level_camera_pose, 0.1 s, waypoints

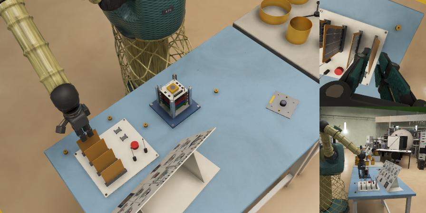R -370 1036 615, 0 100 0, -64 0 77, 22. Base. Camera 2056, -7 82 57, 100 8 0
R408759404500600500436500577022 B500500500

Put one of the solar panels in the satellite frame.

R407763404500600500436500577021
